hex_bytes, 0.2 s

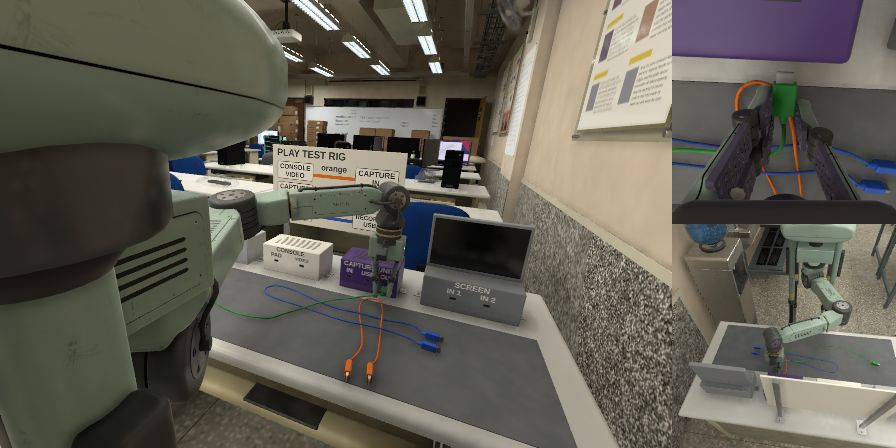R 142 386 727, 0 100 1, 94 0 -33, 19. Base. Camera 435, 1 28 96, 100 -5 0

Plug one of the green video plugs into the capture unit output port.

878801801800800800E97800800800
